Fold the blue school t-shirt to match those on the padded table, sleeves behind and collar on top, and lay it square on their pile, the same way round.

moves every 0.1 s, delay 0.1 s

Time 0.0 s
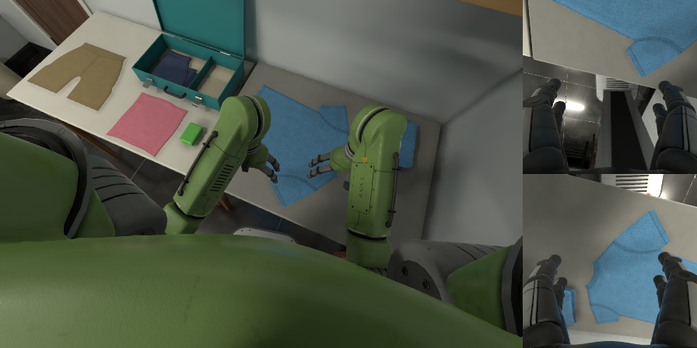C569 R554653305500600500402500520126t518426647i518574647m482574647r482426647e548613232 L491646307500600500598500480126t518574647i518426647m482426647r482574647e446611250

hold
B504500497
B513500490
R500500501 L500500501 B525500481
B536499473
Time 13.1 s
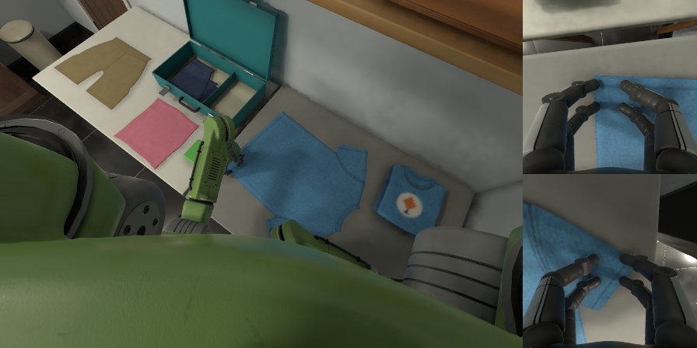C569 R514695257499600500431500428026t518479647i518521647m482521646r482479647e581627219 L468695332500600500570500572026t518521646i518479647m482479647r482521646e452638257

Rt500505500i500495500m500495500r500505500 Lt500496500i500505500m500505500r500496500
R501502501 L501503500
R502502502t500505500i500494500r500505500 L501503501t500495500
R502502502t500506500i500494500m500495500r500506500 L502503502t500495500i500506499m500501499r500496500
R502502502i500494500m500495500r500506500 L502503502t500495500i500507499r500496500
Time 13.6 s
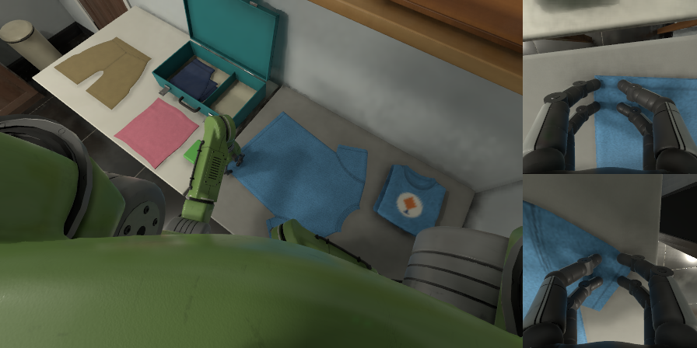C569 R515695257499600500431500428018t518483647i518517647m482517647r482482647e581627219 L468695332500600500570500572020t518517647i518480647m482479647r482518646e452638258

R502503502t500506500i500494500m500495500r500506500 L502503502t500495500r500496500
R502503502t500506499i500493499m500495500r500506499 L502503502t500495500i500506500r500496501
R502502502t500506500i500497499m500495500r500506500 L502503501t500495500i500506500r500496501
R503503502t500506500m500494500r500506500 L502503501t500495500i500501499r500496500
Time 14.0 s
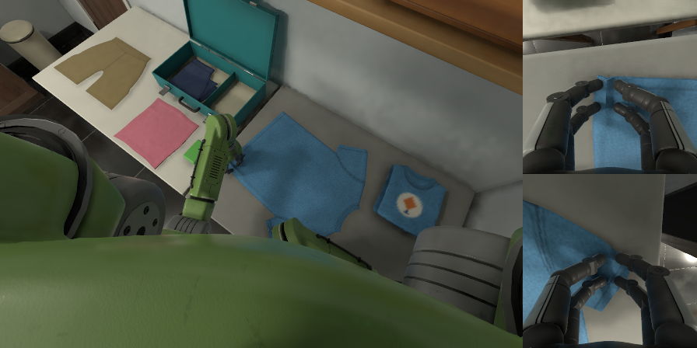C569 R515695258499600500431499428010t518489647i518515648m482513647r482487647e581627218 L469695333500600500570500572012t518511647i518483647m482480646r482513646e452638259

R503503503t500505500m500494500r500506500 L502503502t500495500i500502499r500495500
Rt500506499m500494499r500506499 Lt500495500m500499500r500494500
Rt500506499m500494499r500506499 Lt500495500i500501499
R501503500t500506500m500498500r500506500 Lt500495500r500495500
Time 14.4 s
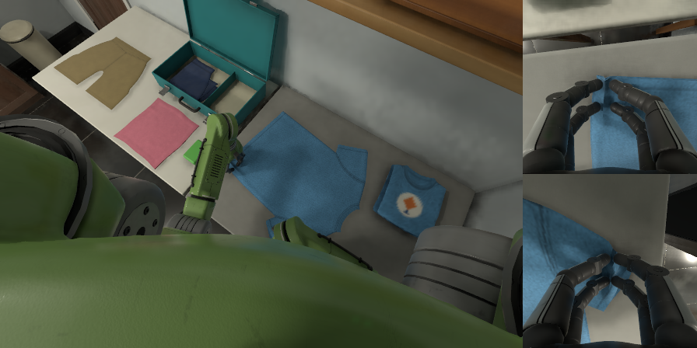C569 R516695259499600500431500428002t519494647i518513647m482509647r482492647e580627217 L470695334500600500569500572007t518505647i518483647m482479646r482508647e452638259

R501503500500500499500 Lt500495500i500501500r500494500
Rt500505498i500490497m500489496r500510496 L499504498
Rt500514492i500476489m500474487r500524487 Lt500494497i500507498m500507498r500493496
Rt500522485i500465479m500462476r500535476 Lt500485491i500522491m500522492r500479488
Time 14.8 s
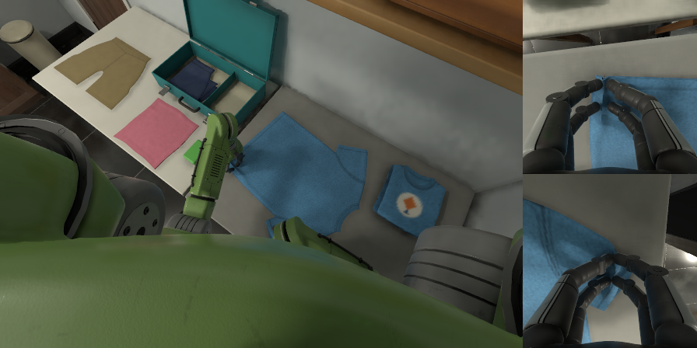C569 R516695259499600500431500428000t519499647i518511646m482510648r482494648e580627217 L470695334500600501570499572003t518502647i518482647m482479646r482504647e452639259

Rt500524483i500464477m500460473r500538473 Lt500477485i500534482m500533484r500469478
Rt500523484 Lt500475483i500536479m500532483r500470478
Rm500461474r500537474
Li500535480
R500501500 L499502498
R501498500 L499499498
R502494501 L499496499
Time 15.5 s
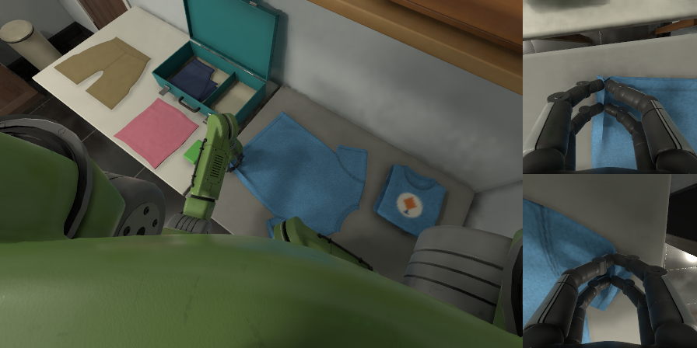C569 R516695259499600500431500428000t519500646i518510646m482509647r482494647e580627217 L470695334500600500570500572000t518500646i518485646m482484645r482499644e452639259

R502489501e499501497 L500493500
R503487502e498503497 L501492501500499500500
R504486503e496504496 L501491501e501500502
R504486504e495503496 L502491501e501495503
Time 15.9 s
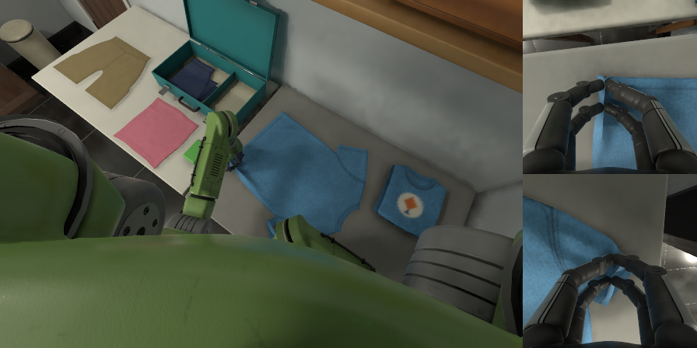C569 R517690259500600500431500428000t519500646i518510646m482508647r482494647e580626215 L470692334500600500569500572000t518500646i518485646m482484645r482499644e452638259

R504486505e494503496 L502492502e501494504
R505487505500500499500e493501496 L502493502e501496504
R505489505e494500496 L502494502e501499504
R503493503 L501495502e501499504
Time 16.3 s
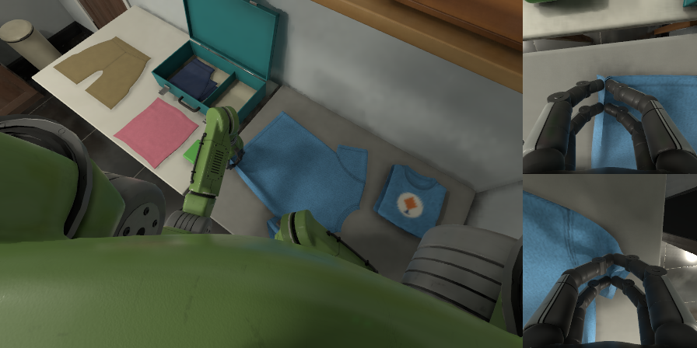C569 R519684262500600500431500428000t519500646i518510646m482508647r482494647e578628213 L471689335500600500569500572000t518500646i518485646m482484645r482499644e453636261

R501497501 Le500500502
R500499500
hold
hold
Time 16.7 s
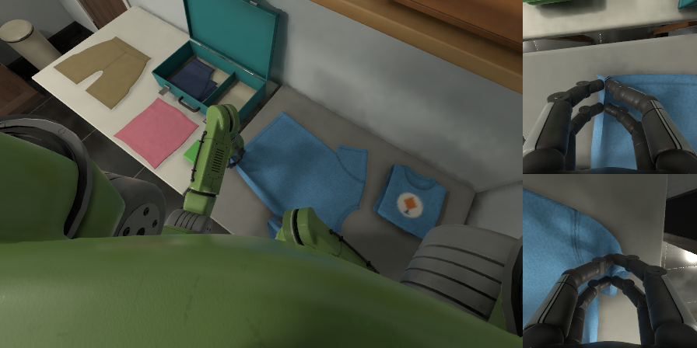C569 R520682262501600500431500428000t519500646i518510646m482508647r482494647e577628212 L471688335500600500569500572000t518500646i518485646m482484645r482499644e453636262

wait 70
R502495502 L501498501499500500500
R504490504 L502497502
R506488506 L503496503499500501500
R507487508499500500500 L504496503499500501500
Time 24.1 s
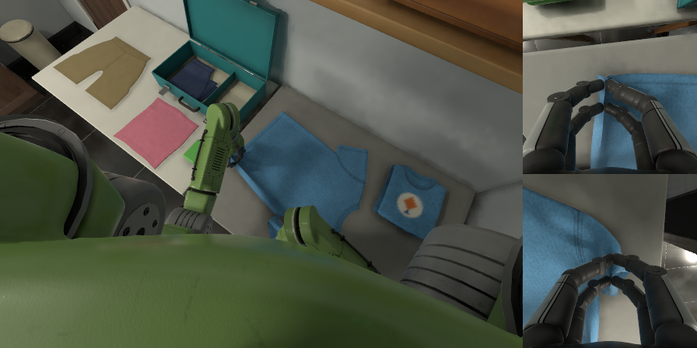C569 R521680263500600500431500428000t519500646i518510646m482508647r482494647e576627211 L472687336500600499569501572000t518500646i518485646m482484645r482499644e453636263

R508487509e486501494 L504496504498500502500
R509486510499500501500e485502494 L504496504498500502500
R510486511 L505496505498500502500
R512487512499500501500 L506496505497500503500
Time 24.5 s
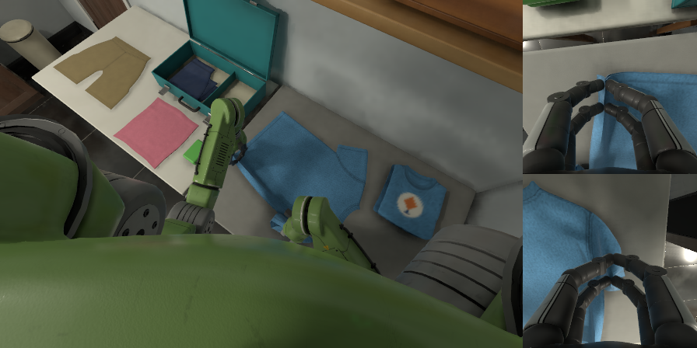C569 R525675267499600499431498428000t519500646i518510646m482508647r482494647e571627208 L474686337497600497569505572000t518500646i518485646m482484645r482499644e454635266

R513488514498500501500 L505497505497500503500
R514488515498500502500 L506497506497500503500
R515489516498500502500 L506498507496500503500
R517491517497500502500 L506498507496500504500
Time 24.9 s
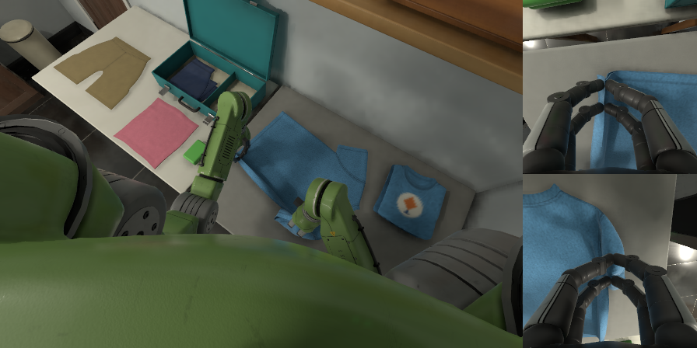C569 R530669273496600496431495428000t519500646i518510646m482508647r482494647e561625207 L476685340493599492569511572000t518500646i518485646m482484645r482499644e457633272

R517494519496500503500 L507499507496500504500
R518496520496500503500 L507499507496500504500
R518498520496500504500 L507500507496500504500
R519499519496500504500 L507501507496500504500
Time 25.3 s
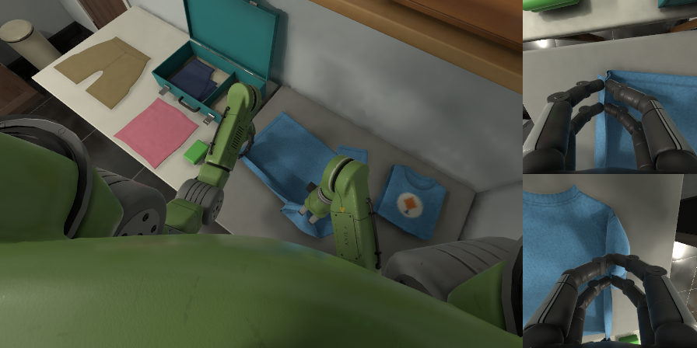C569 R538667281492599490431487428000t519500646i518510646m482508647r482494647e551622213 L479684343487598486568519571000t518500646i518485646m482484645r482499644e460630280

R519502519495500504500 L507501507495500504500
R519504520495500505500 L507501506495500505500
R519506520495500506500 L507503506495500505500
R519508519494500506500 L507504506496500504500t500476484
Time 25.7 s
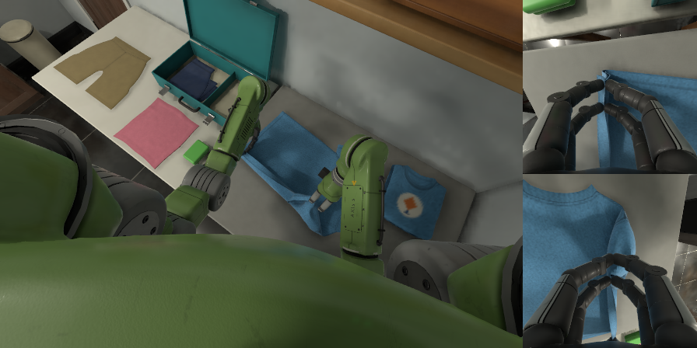C569 R546668290484597482433476430000t519500646i518510646m482508647r482494647e547618225 L482685346480596479566529569000t518500646i518485646m482484645r482499644e465627288

R518511518494500505500 L506504506496500504500
R517512517494500506500 L506504505495500505500
R516514516493500506500 L506505505495500505500
R515515515493500506500 L505505505496500504500
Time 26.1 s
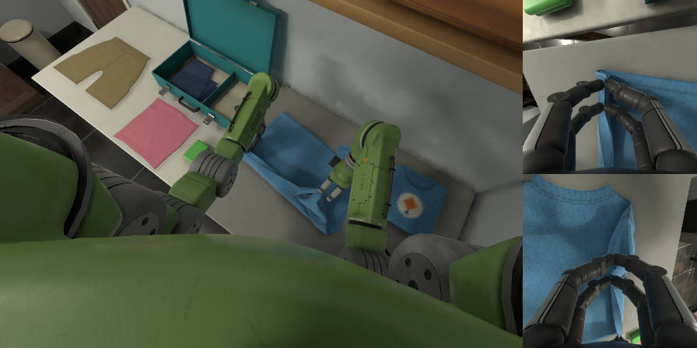C569 R553672297475593473436463433000t519500646i518510646m482508647r482494647e549616240 L484687348474592471563539567000t518500646i518485646m482484645r482499644e469624296

R513517513493500506500e513495533 L504506504496500504500
R512517512494501507500e514493533 L504506504496500504500
R510517511494501506500 L503505503496500504500
R509517509494500506500 L503505502496500504500
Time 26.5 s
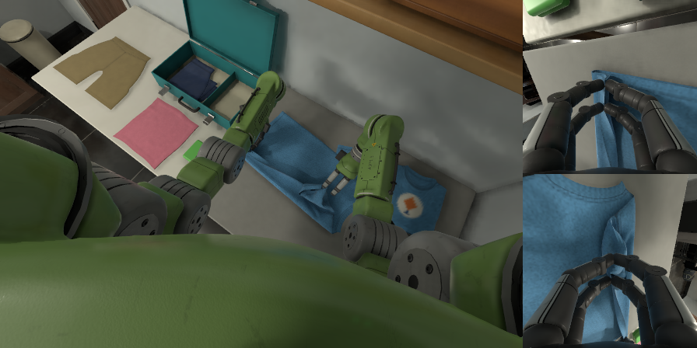C569 R559679303465586463441449438000t519500646i518510646m482508647r482494647e555614255 L486690350467588465561548564000t518500646i518485646m482484645r482499644e474620303

R508517508494500506500 L503505502497500503500
R507516507495500505500 L502505502497500503500
R506515505495500505500 L501504501497500503500
R504513503496500504500 L501503500498500502500
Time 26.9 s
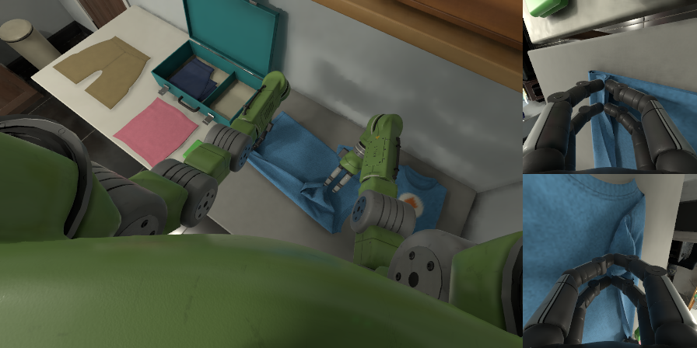C570 R562686307457578454446438444000t519500646i518510646m482508647r482495647e561614267 L487692351462584460558555561000t518500646i518485646m482484645r482499644e478617309

R502507502498500502500e507498513 L500502500499500501500
Rm500465476e502496505
Rr500534476
hold
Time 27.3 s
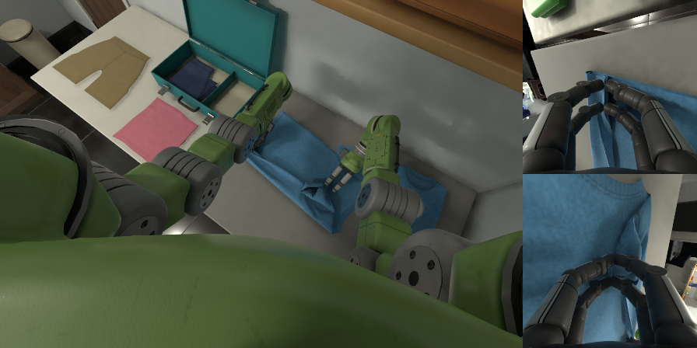C570 R564689308454574451449433446000t519500646i518510646m482505646r482497646e564614272 L488693351461582458556558559000t518500646i518485646m482484645r482499644e480614312

Rm500464475 L499498498
hold
hold
R499499499
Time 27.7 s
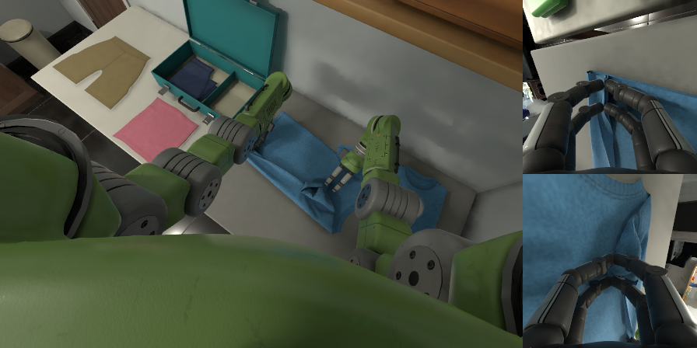C569 R564689308454574451449433446000t519500646i518510646m482506647r482497646e564614273 L488693351461582458556557560000t518500646i518485646m482484645r482499644e480615313

hold
hold
Rt500521486i500466479m500466477r500532477 Lt500478485i500534481m500530484r500473480
R501499500t500507493i500480489m500481488r500517488 L499497499t500491493i500522490m500520492r500488491
R502499501t500488500i500500498m500503498r500494498 L499496499t500511499i500504498m500503499r500511500
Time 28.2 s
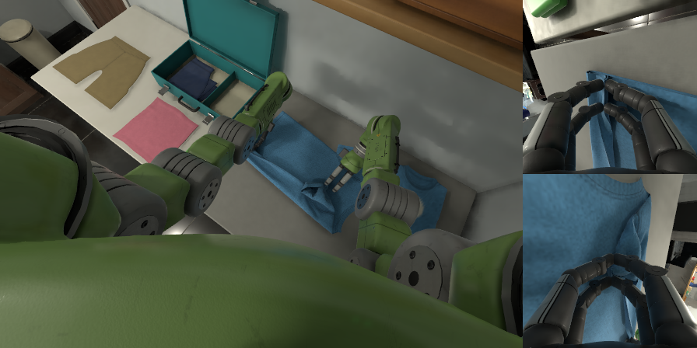C569 R564689308454574451449433446000t519500646i518510646m482506647r482497646e564614272 L488693351461582458556557560000t518500646i518485646m482484645r482499644e480615312

R502499502t500485501i500511501m500515500r500483501 L500496499t500520501i500494501m500495502r500522503
R501500502t500483502i500513502m500515501 L500496500t500521501i500491501m500492502r500523503
R502499502 L501496501t500514501i500490502m500492502r500516502
R503499503r500494500 L501497501t500504501i500496501m500497501r500506501
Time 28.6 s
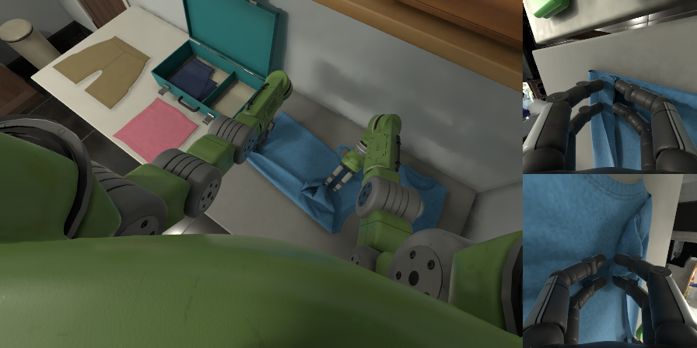C570 R564689309454574451449433446015t519485646i518516646m482516646r482484646e564614274 L488691352461582458556557560019t518518646i518483646m482482646r482516646e480614312

R504499503 L503497502t500499500i500499500
R505499505 L504499504i500504499m500504499r500496499
R506499506i500501500 L505499506t500494498i500511497m500510497r500489497e510479516
R507499507 L506499506500501500500t500500501i500499500m500499500r500499500
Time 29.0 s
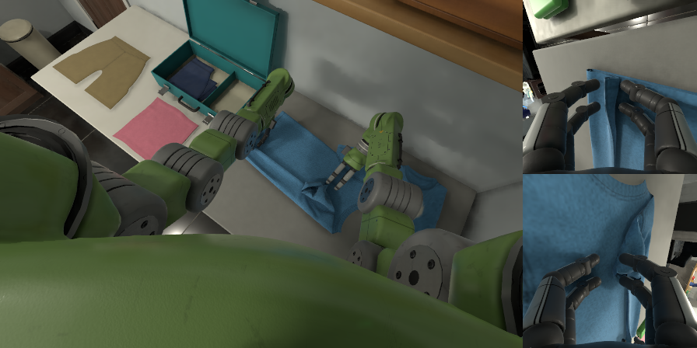C569 R567689311454574451449433446025t519479647i518520647m482521647r482479646e566613276 L490691353461582458556557560026t518521646i518479646m482479647r482521647e481612315

R507498507 L506497504500500500500t500501501i500497501r500503501e513462521
R507498507 L503497501e508471515
R506497506 L501497499501499499500t500501500e502488505
R503497503 Li500499500m500499500e499499499
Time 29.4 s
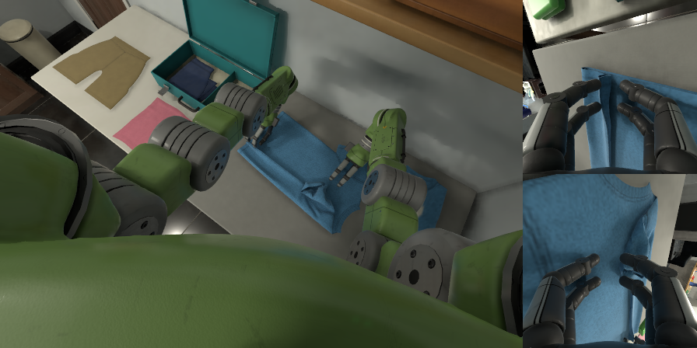C570 R570689314454574451449433446026t519479647i518521647m482521647r482478646e568612280 L492690355460581458556558559025t518521647i518480646m482479647r482520646e486599323

hold
hold
hold
hold
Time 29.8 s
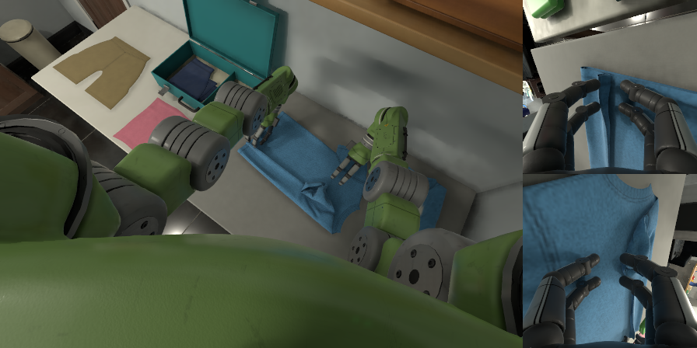C570 R571689315454574451449433446026t519479647i518521647m482521647r482478646e569612281 L492691355461582458556557560026t518521647i518479647m482479647r482521647e486599323

hold
R497496498502500499500 L498498498501500499500
R496492497503500497500 L497497497503500498500
R494489496504500496500 L496496495504500497500
R493488495505500495500 L495497494504501496500e483531472
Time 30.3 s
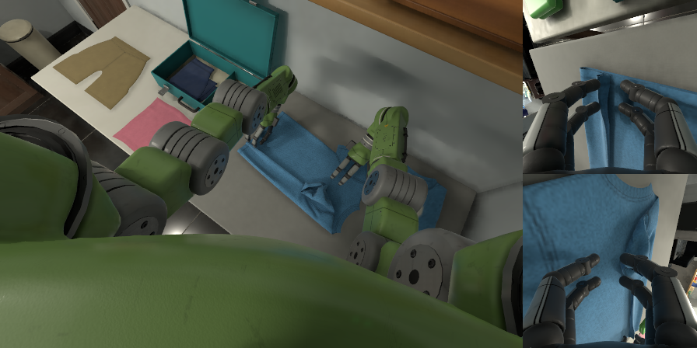C570 R570688315456576453447435445026t519479647i518521647m482521647r482478646e567612278 L492691355462583460557555561026t518521647i518479647m482479647r482521647e485597322

R492489494505500495500 L496496496505500495500
R491489494505500495500 L496497496505500495500
R490489494506500494500 L496497497505500495500
R490490493506500494500 L496497497505500495500
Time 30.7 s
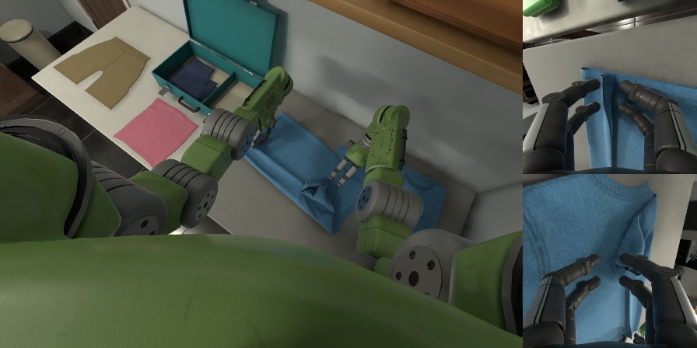C569 R568683314462583459443444440026t519479647i518521647m482521647r482478646e562612270 L491690354468588466561547564026t518521647i518479647m482479647r482521647e479608311

R488491492506500494500 L496497496506500495500
R487492491506500494500 L496498496506500495500
R485493490507500494500 L496498495506500495500
R484494489507500494500 L496498496506500494500
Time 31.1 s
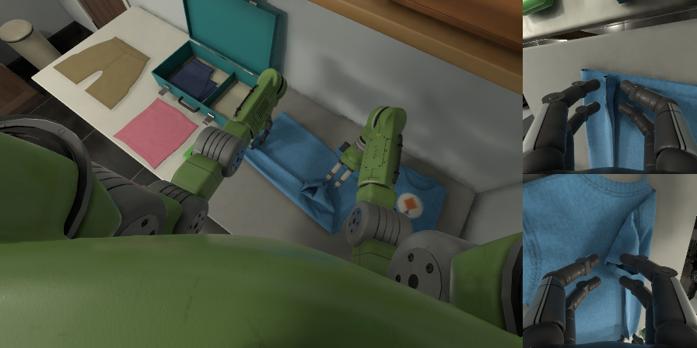C569 R563680311470590468438456435026t519479647i518521647m482521647r482478646e556614258 L490689353475593473564537568026t518521647i518479647m482479647r482521647e473612302

R483496488507500493500e488503471 L496499496506500494500
R482498488507500493500e489503471 L496499496506500494500
R481500488507500493500e491504471 L496499496506500495500
R480501487506500494500 L497500496506501495500
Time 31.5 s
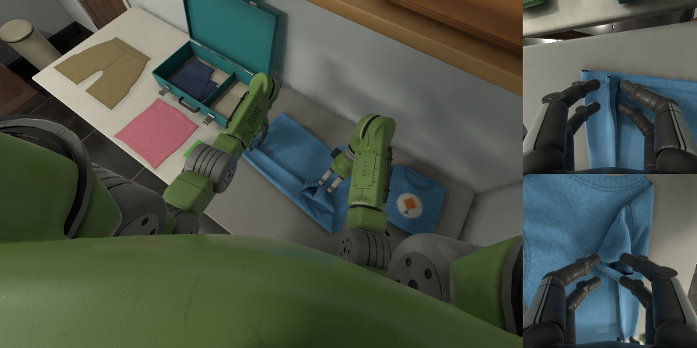C569 R556679307480596478434471431026t519479647i518521647m482521647r482478646e550616245 L489689352483597482567525570026t518521647i518479647m482479647r482521647e468616294

R480502486506500494500 L497500496505501495500
R481503486507500494500 L497500496505500495500
R481504487507500495500 L497500497505500495500
R481505487506500495500e502512476 L497500497505500495500e495503492
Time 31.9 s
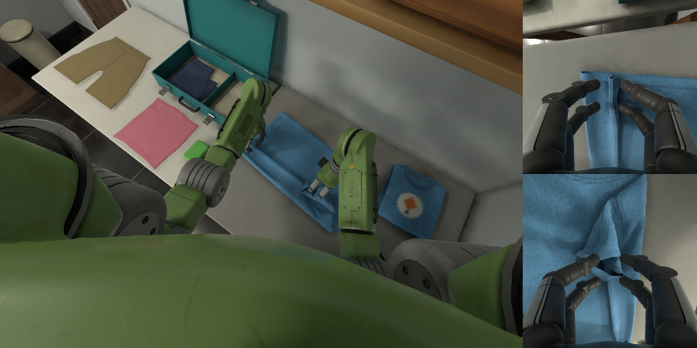C569 R548679302490599488432485429026t519479647i518521647m482521647r482478646e548618232 L488689351490599490569514571026t518521647i518479647m482479647r482521647e464620287

R482506487505500495500 L497501497505500495500
R484506488505500496500 L498500497505500496500
R485506489504500497500 L498500497504500497500
R487505490503500497500 L498500497503500497500
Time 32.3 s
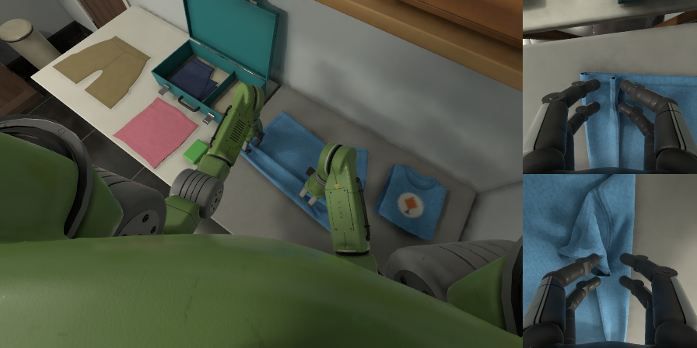C569 R541681297498600497431496428026t519479647i518521647m482521647r482478646e550621223 L487689351497600497569504572026t518521647i518479647m482479647r482521647e461620281

R492503495502500498500
hold
R500500499
hold
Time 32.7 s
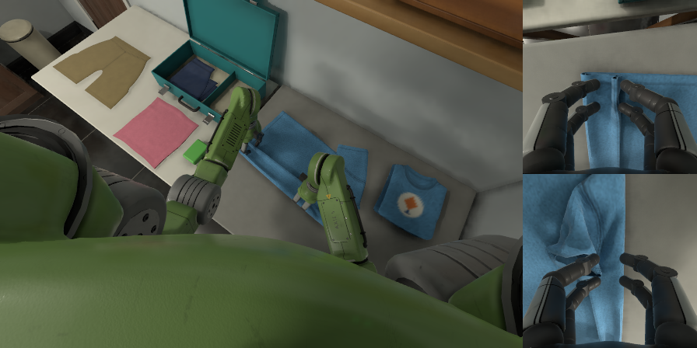C569 R537682295501600500431500428026t519479647i518521647m482521647r482478646e552622220 L487689350500600500569500572026t518521647i518479647m482479647r482521647e460621278

hold
hold
Re500511500 Le499504498
R500500498 L499499498
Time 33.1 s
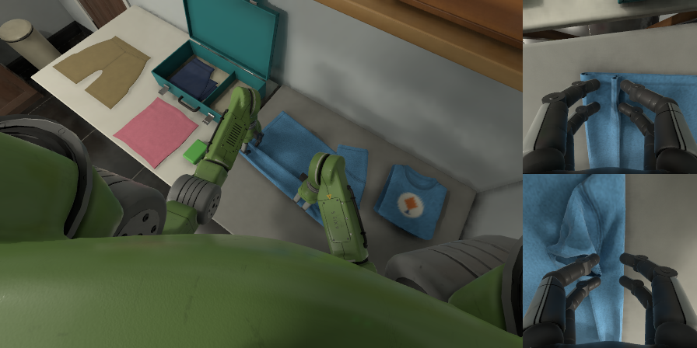C569 R538682295501600499431500428026t519479647i518521647m482521647r482478646e552622220 L487689350500600500569500572026t518521647i518479647m482479647r482521647e460621278

hold
hold
hold
R499502498t500506500i500495500m500494500r500505500 L500500499
R498504497 L500501499
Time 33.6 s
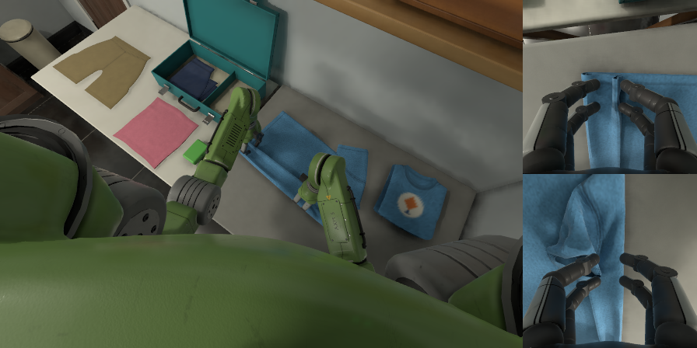C569 R538683295501600500431500428026t519479647i518521647m482521647r482478646e552625220 L486689350500600500569500572026t518521647i518479647m482479647r482521647e460622278

R498506497t500506500i500495500 L500502499
R498508497t500506500i500494500m500494500r500505500 L500503499
R498510497i500495500m500494500r500505500 L500503499
R498511497i500494500r500505500 L500503499
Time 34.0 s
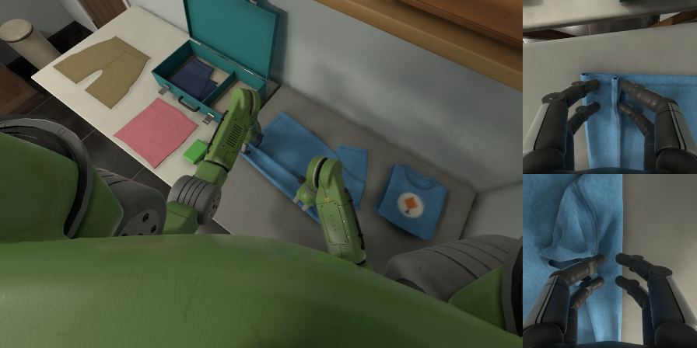C569 R537686294501600499431500428011t519488647i518515647m482514647r482484647e552625219 L486690350500600500569500572026t518521647i518479647m482479647r482521647e460622278

R499511498r500505500 L500502500
R500511498t500504498i500495498m500494498r500505498 L500502500
R500509499t500501500i500499500m500499500r500502500 L499502499
R501508500 L500502499
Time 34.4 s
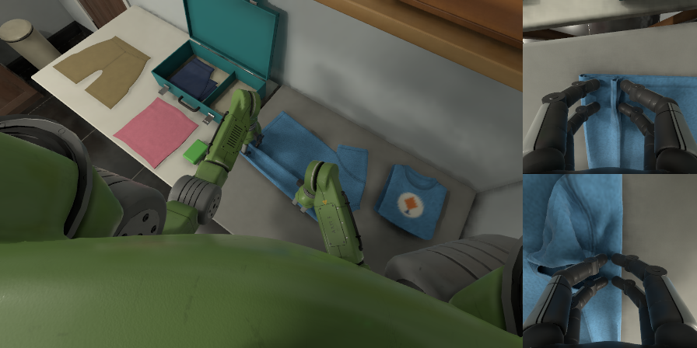C569 R537691293501600499431500428002t519491646i518509646m482508646r482490646e553627218 L486691350500600500569500572026t518521647i518479647m482479647r482521647e460623278

R503505502 L501501501
R505501505t500499500 L503500503
R506500507m500501500 L505499504
R508500509m500501500 L505500505
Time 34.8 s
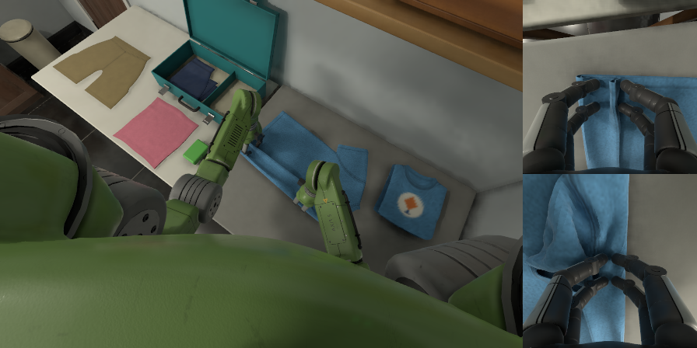C569 R538692295500600499431500428004t519490647i518510647m482509647r482490646e552628219 L487692351500600500569500572026t518521647i518479647m482479647r482521647e460623279

R509500510 L505499506
R509499511 L506499506
R509500511 L507500506
R510500512 L507500506
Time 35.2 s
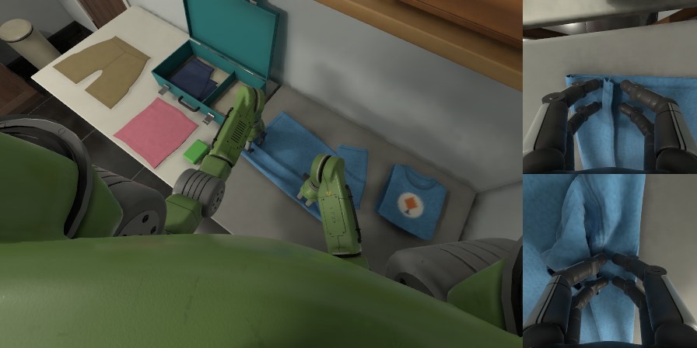C569 R542693300500600499431500428004t519490647i518510647m482510647r482490646e550628223 L490692354500600500569500572026t518521647i518479647m482479647r482521647e462622282

R511500513 L507499507
R512499513 L508499507
R512499513 L508499508
R512499514 L508499508
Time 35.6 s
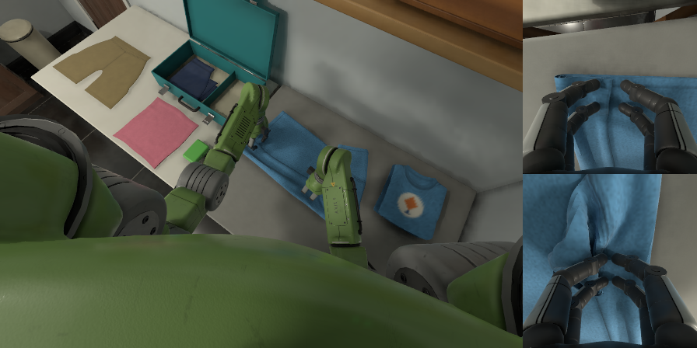C569 R547693305500600499431500428004t519490647i518510647m482510647r482490646e549629228 L493692357500600500569500572026t518521647i518479647m482479647r482521647e464622286

R513500515 L508499508
R514500514 L508499507
R514499514 L508499508
R513499514 L508498508
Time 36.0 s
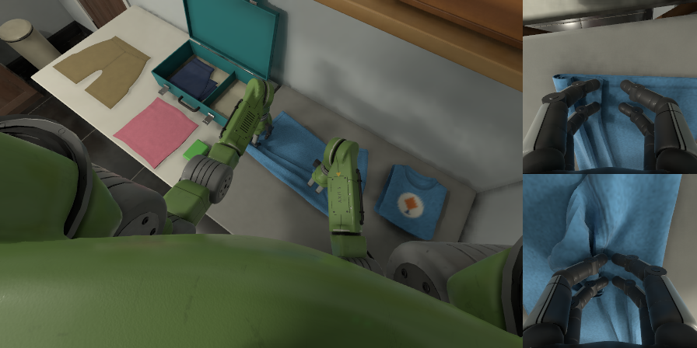C569 R553693312500600499431500428004t519490647i518510647m482510647r482490646e548630234 L497692361500600500569500572026t518521647i518479647m482479647r482521647e466621290

R513500513 L508498507
R512500512 L508498507
R512499511 L507497506
R511499510 L506495506
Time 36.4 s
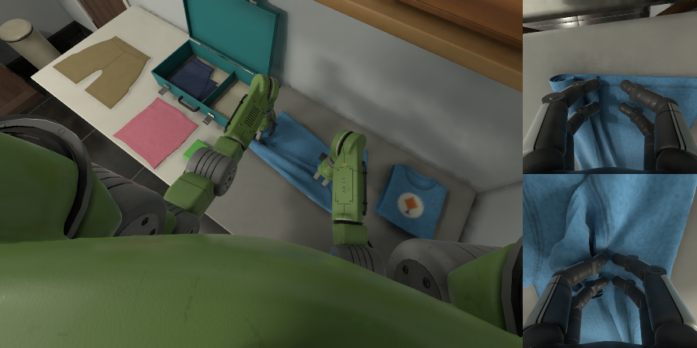C569 R558693317500600499431500428004t519490647i518510647m482510647r482490646e549630240 L500692364500600500569500572026t518521647i518479647m482479647r482521647e469619294

R510497509 L505494505
R509494507 L504493503
R508491506 L504492503
R507490505 L504492502
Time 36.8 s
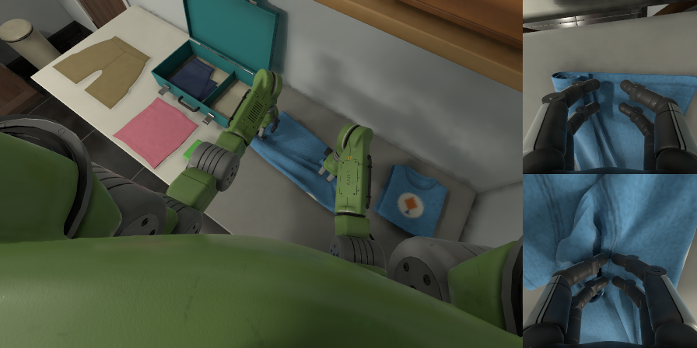C569 R562691321501600499431500428004t519490647i518510647m482510647r482490646e550629245 L503689366500600500569500572026t518521647i518479647m482479647r482521647e470617296

R506490505 L503492502
R505491504 L502493501
L501496500
hold
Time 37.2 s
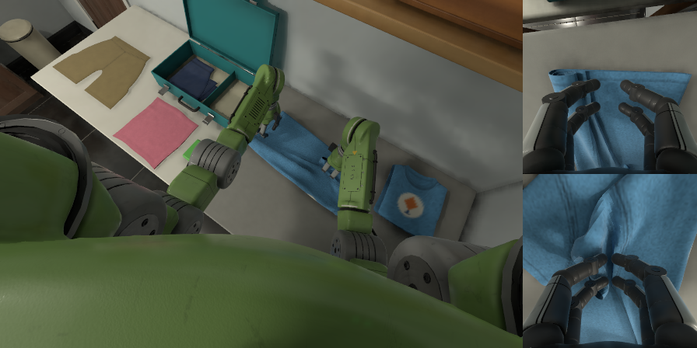C569 R565688323501600500431500428004t519490647i518510647m482510647r482490646e550628248 L504686367500600500569500572026t518521647i518479647m482479647r482521647e471616298

hold
R500499499
Rt500498500i500502500m500501500r500498500 Lt500498500i500501500m500502500r500498500
R500496499t500493500i500507500m500507500r500493500 L498498498t500495500i500505500m500505500r500495500
R500493499t500488500i500513500m500513500r500487500 L496498496t500495500
R501490499t500484500i500517500m500517500r500483500 L495497494t500495500i500505500m500505500r500495500
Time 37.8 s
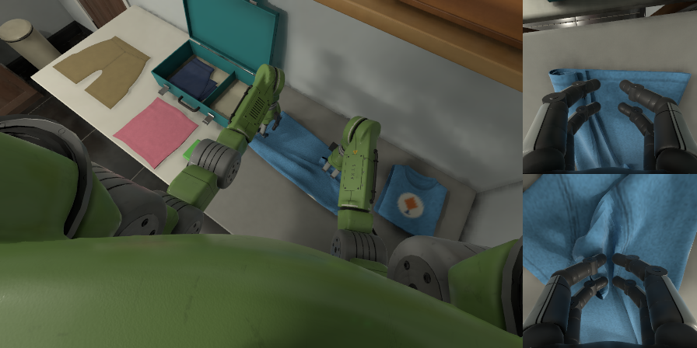C569 R565687323501600500431500428008t519488647i518512647m482512647r482488646e550628248 L504686367500600500569500572023t518519647i518480647m482480647r482519647e471616297

R502489499t500482500i500518500m500519500r500481500 L494497493t500495500i500505500m500505500r500495500
R502488500i500513500 L492497493t500495500i500505500m500505500r500495500
R503488500 L491498492t500496500i500505500m500505500r500495500
R504489501 L491498491t500496498i500506498m500506498r500494498
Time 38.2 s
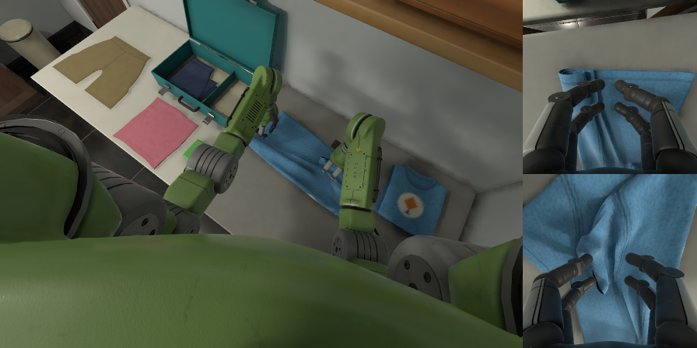C569 R566683323501600500431500428047t519468647i518531647m482531647r482469647e551626248 L501685365500600500569500572010t518513647i518486647m482486647r482513647e469617295

R505490501i500502500 L491499490t500499500i500501500m500501500r500499500
R505491501 L491499490t500497499i500504498m500504498r500496498
R506492501 L490499490t500493498i500510496m500510496r500490496
R507494501 L490500490t500501501i500499501m500499501r500500501
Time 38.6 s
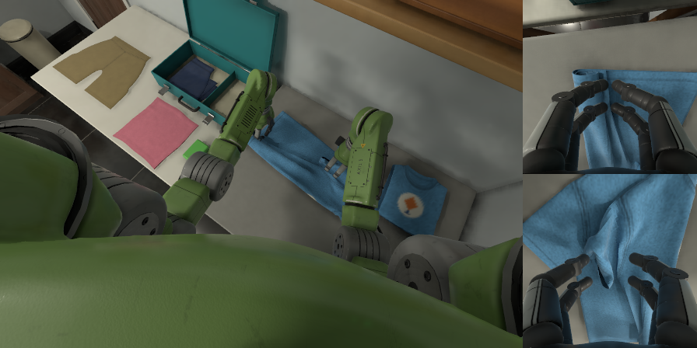C569 R568678324501600500431500428052t519466647i518534647m482534647r482466646e551625249 L498685361500600500569500572003t518509646i518490646m482490646r482510646e466618290

R507495502 L491501491i500497502m500497502r500503502
R506496502 L492501492t500503501m500497502
R505497501 L493501493
R504499500 L496501495
